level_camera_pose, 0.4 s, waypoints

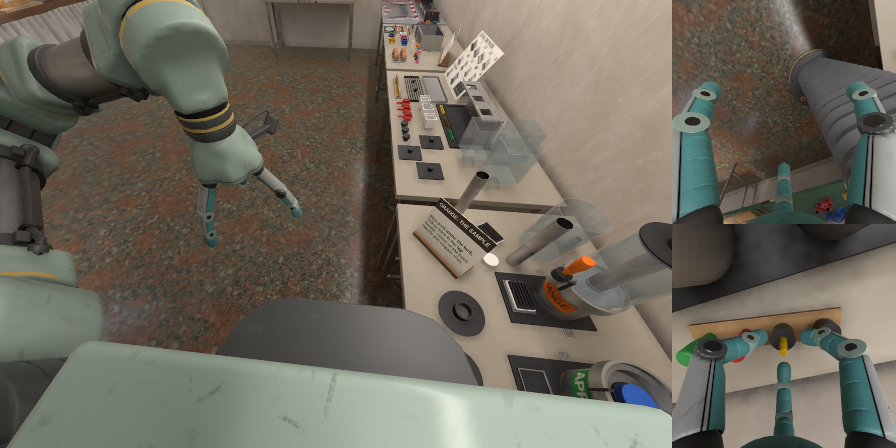R 751 639 -133, -1 100 1, 78 0 63, 44, tips 0 -30 146, 26 14 147, -26 15 146. L -152 304 258, 0 100 0, 100 0 -10, 142, tips 0 82 147, 71 -41 147, -71 -41 147. Base. Camera 1526, 0 81 59, 100 0 0
R688660217499600501578500563044t500500500i500500500m500500500 L462576314500600500600500490142t500500500i500500500m500500500 B500500500

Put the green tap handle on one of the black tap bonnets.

R687644211499600501542500591045t500499500i501501500m500500501
